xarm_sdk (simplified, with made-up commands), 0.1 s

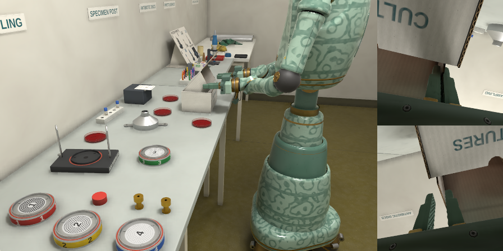R 413 -100 135, 99 -1 -10, 1 100 -1, 18. L 452 75 129, 100 3 -8, -3 100 -3, 2. Base. Camera 197 1453 523, 22 -89 -39, -97 -23 -1
right.set_servo_cartesian([412.6, -99.8, 134.6, -175.2, 84.1, -175.8])
right.set_gripper_position(141)
left.set_servo_cartesian([452.0, 74.9, 129.1, -159.6, 85.2, -157.9])
left.set_gripper_position(17)
base.move(0.0, 0.0, 0.0)

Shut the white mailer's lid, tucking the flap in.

right.set_servo_cartesian([395.1, -120.1, 158.4, -132.8, 73.2, -125.7])
left.set_servo_cartesian([452.0, 74.7, 128.8, -158.5, 84.9, -156.7])
left.set_gripper_position(24)
base.move(-0.1, 0.1, 0.0)
